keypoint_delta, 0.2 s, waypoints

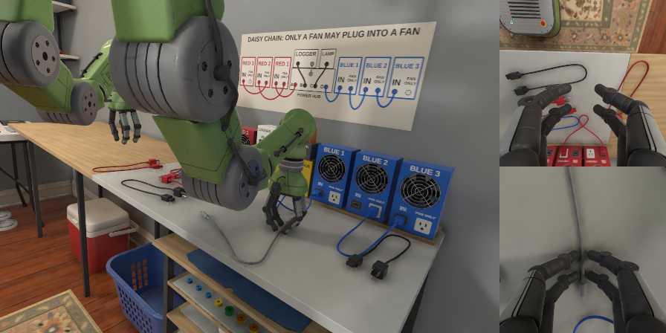R 117 329 681, 0 100 0, -88 0 47, 10, tips 19 -12 147, 18 14 146, -18 13 147, -18 -13 146. L -394 188 941, 5 100 7, -76 0 65, 34, tips 18 25 147, 18 -25 147, -18 -25 147, -18 25 147. Base. Camera 344, 2 26 97, 100 -9 0

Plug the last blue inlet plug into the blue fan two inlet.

R500502499491499504505499497t500505500i500496500m500495500r500505500 L500500500496500503503500497t500500501i500500500m500500500r500500500 B500500500
